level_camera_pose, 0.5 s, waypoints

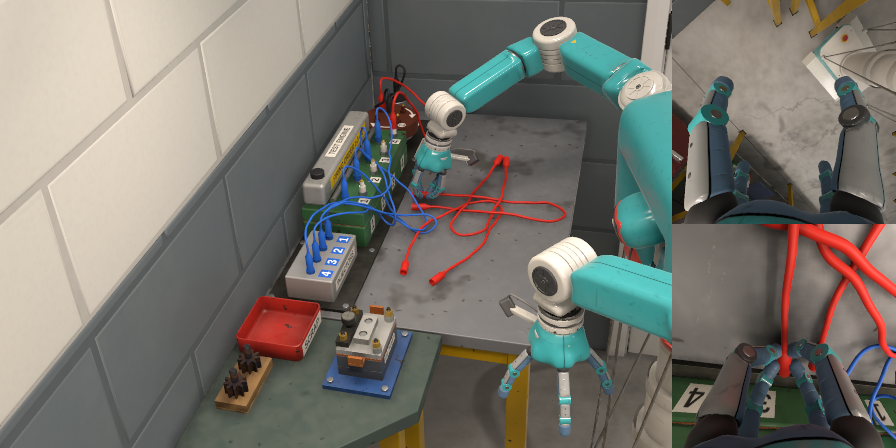R 116 1058 1706, -23 97 3, -76 -16 -63, 14, tips 0 -11 122, 12 0 122, 0 16 124, -15 0 123. L 235 897 889, 1 100 0, 4 -1 100, 126, tips 0 73 123, 73 0 123, 0 -73 123, -73 0 123. Base. Camera 1881, -5 55 83, 100 9 0
R529765677477597503424484437014t500500500i500500500m500500500r500500500 L559724472501600500504499600126t500500500i500500500m500500500r500500500 B500500500

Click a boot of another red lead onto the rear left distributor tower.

R527743682470595511445492417000t500515491i478500486m500475485r524500486
